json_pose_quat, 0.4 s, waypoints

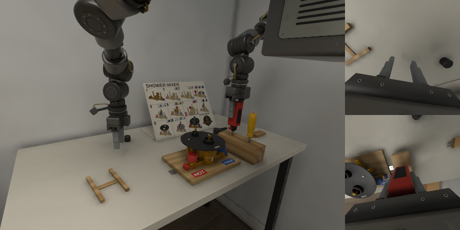R 414 -164 168, 0 0 -100, 1 -100 0, 42. L 595 297 62, 0 -1 -100, 81 -59 1, 44. Base. Camera -74 506 386, 79 -54 -29, -56 -83 4
{"right": {"position": [0.414, -0.164, 0.168], "rotation": [0.000, -1.000, -0.005, 0.002], "gripper": 0.042}, "left": {"position": [0.595, 0.297, 0.062], "rotation": [0.003, 0.892, 0.452, 0.000], "gripper": 0.044}, "base": [0.000, 0.000, 0.000]}

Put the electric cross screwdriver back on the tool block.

{"right": {"gripper": 0.058}, "left": {"position": [0.595, 0.297, 0.061]}}
